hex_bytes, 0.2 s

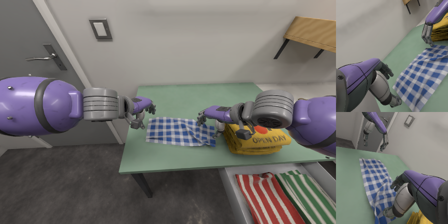R 158 366 270, -3 100 4, -58 -5 81, 58, tips 15 11 124, 21 84 125, 4 84 125, -13 84 121. L -84 345 308, 5 99 15, -40 16 -90, 62, tips 15 -9 125, 21 -85 126, 3 -85 125, -13 -86 121. Base. Head 0 45. Camera 1250, 0 71 71, 100 0 0

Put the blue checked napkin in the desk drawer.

85C81980180A7EF6DE59880080080080080080080080080080080080081273982A79F8259875B5800800800800800800800800800800800800800800800800800
